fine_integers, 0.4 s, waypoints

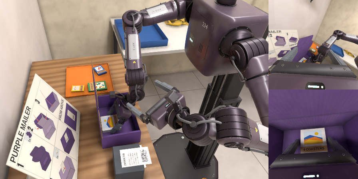R 524 55 22, 56 0 -83, -1 -100 0, 103. L 440 262 366, 40 -90 -17, -86 -43 27, 110. Base. Camera 606 730 816, -20 -73 -65, -97 24 3
52442,5459,2238,30006,-219,9285,10345,44045,26211,36586,17369,-8169,12165,11000,0,0,0

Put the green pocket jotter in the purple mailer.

51879,5276,9244,30003,-222,9295,10345,44052,26220,36583,17372,-8181,12172,11000,7,-3,0
